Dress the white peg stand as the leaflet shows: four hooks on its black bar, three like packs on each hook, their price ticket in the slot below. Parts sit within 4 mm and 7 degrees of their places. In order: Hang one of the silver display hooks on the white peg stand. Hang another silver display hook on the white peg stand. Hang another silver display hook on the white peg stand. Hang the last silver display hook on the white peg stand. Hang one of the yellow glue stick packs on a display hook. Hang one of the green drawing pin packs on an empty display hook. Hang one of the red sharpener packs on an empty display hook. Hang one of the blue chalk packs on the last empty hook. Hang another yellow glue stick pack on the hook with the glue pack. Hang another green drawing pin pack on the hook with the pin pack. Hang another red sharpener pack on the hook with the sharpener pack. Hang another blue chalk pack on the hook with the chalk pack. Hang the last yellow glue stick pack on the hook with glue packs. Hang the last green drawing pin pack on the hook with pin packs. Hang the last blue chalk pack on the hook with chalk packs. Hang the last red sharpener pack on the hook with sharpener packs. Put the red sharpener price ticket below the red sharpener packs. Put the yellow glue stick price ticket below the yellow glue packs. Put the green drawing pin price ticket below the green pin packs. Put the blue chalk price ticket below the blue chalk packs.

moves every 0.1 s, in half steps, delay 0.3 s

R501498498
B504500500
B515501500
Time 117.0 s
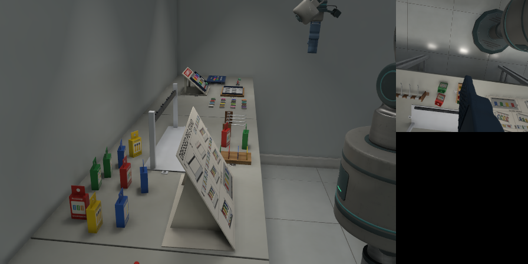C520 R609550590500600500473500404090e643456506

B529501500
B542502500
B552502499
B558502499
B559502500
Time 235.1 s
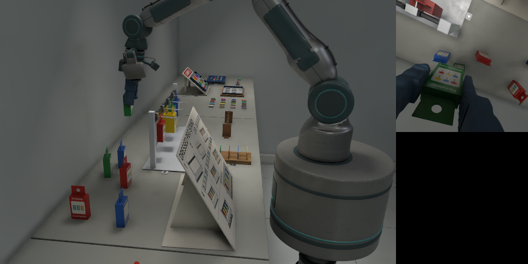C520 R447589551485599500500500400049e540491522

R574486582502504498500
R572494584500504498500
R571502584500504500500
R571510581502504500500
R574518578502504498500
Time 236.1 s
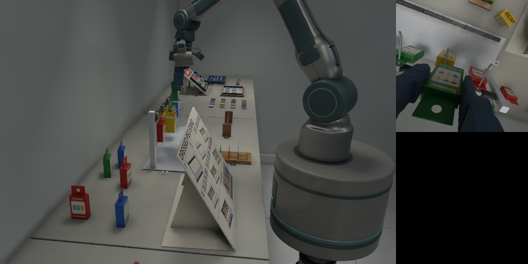C520 R483588593485599500493499400049e559483538

R563540570502504500500
R553554563
R540566552502502500500
R520570534
R506564519
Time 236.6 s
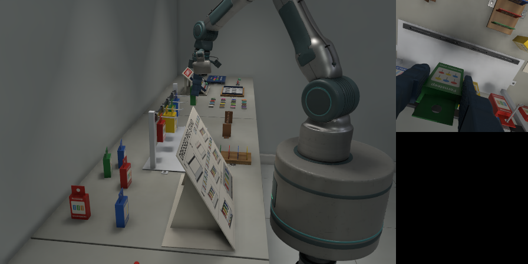C520 R502600616485599501489500401049e563487549

R499550506
R496536500
R498516498
hold
hold
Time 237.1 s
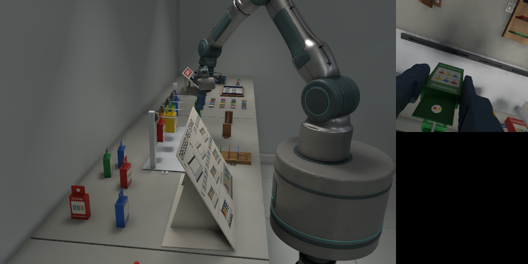C520 R506617624485599502488500401049e560495560

hold
hold
R500498496
R499498494
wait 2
R502496498
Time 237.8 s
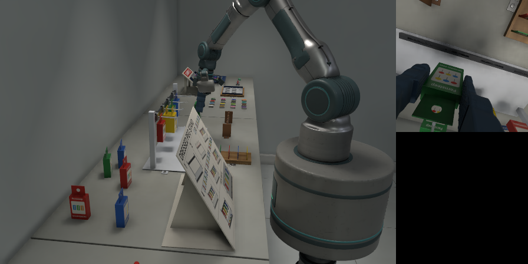C520 R505618624485599502488500401049e559496560

hold
R494498499
R480500500500500502500
R468504502
R464504502500500504500
R468506502
R474504501500500504500
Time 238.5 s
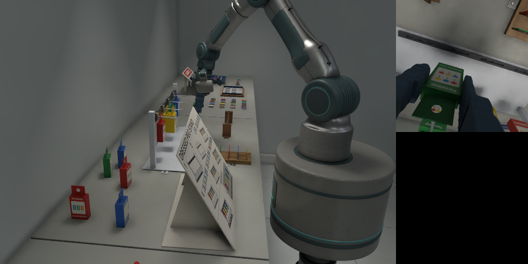C520 R503619623485599502488500401049e558497561

R480506500
R484504500
R482504500
R478504501
R472502501
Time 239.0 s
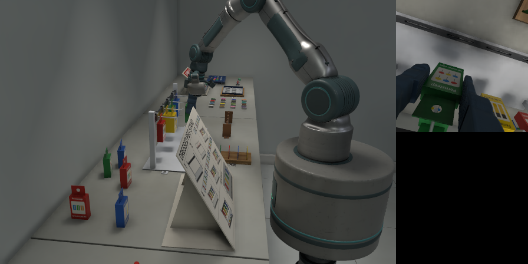C520 R495621625482598502488500401049e554501562

R464500502
R464498502
R474500499
R486498500
R496498498
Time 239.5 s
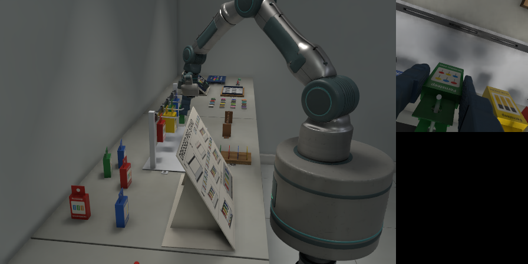C520 R488623626482598502488500401049e550505564

hold
hold
R502496498500500500514
hold
hold
hold
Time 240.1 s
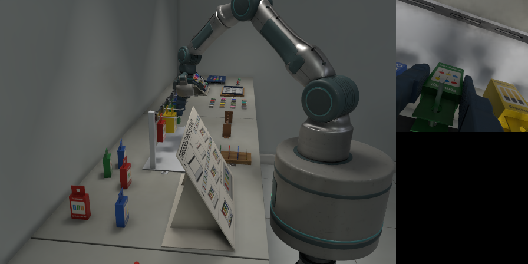C520 R483623626482598502488500401049e547507564

hold
hold
hold
hold
R501486494
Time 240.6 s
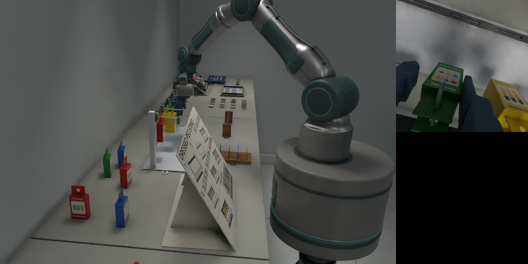C520 R483623626482598502488500401063e547507564

R501472492
R499454492
R499440492
R496422486
R493410475
R485406457
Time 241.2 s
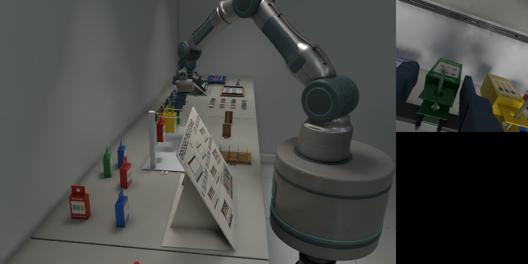C520 R483616625482598502488500401063e549505562

R479412444500500498500
R472424431500500496500
R468436419499500494500
R465450410
R462460406498500496500
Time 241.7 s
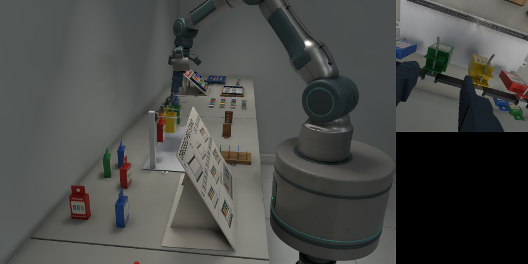C520 R480596617483598502488500401063e552495552

R462470402497500494500
R462478402499500494500
R462488400500500496500
R459496398498500496500
R459506400498500496500
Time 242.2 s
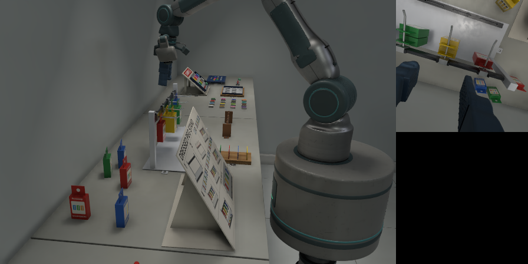C520 R469583591488599502488500401063e551489539

R459516400498500496500
R461526402498500496500
R464534406499500496500
R464542410499500496500
R466550412498502496500
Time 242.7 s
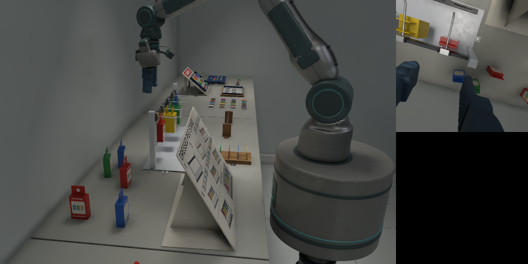C520 R457585565492600501487500401063e546488529

R467552414498502496500
R468554415497500496500
R468558418499500496500
R469564423499500496500
R475574437
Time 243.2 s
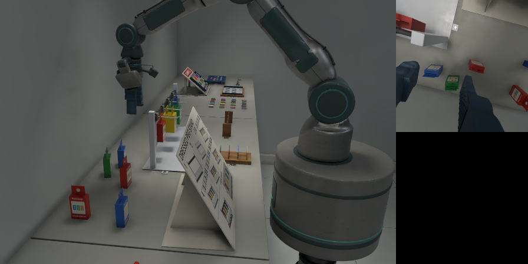C520 R447598541497600501486500401063e535494520

R483580452498500498500
R490576469
R494566483
R499548494
R502532500
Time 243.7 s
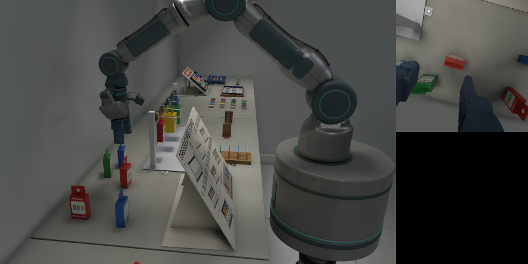C520 R440618523501600500486501401063e523505513

R504516501
hold
hold
hold
hold
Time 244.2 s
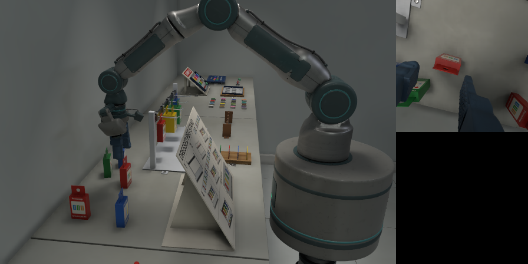C520 R439628522501600500486500401063e518511513

hold
R502498502
R503498504
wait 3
R504512501500498500500
R505530503
R504544503
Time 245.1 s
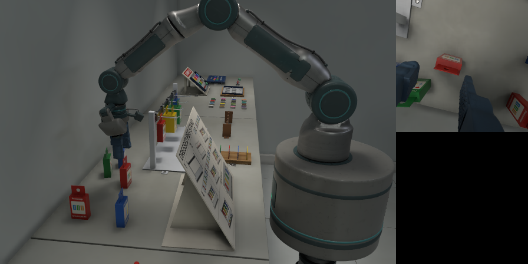C520 R439629522500600500486500401063e518511513

R502550502
R502552500500498502500
R502548500
R504538503
R505526507
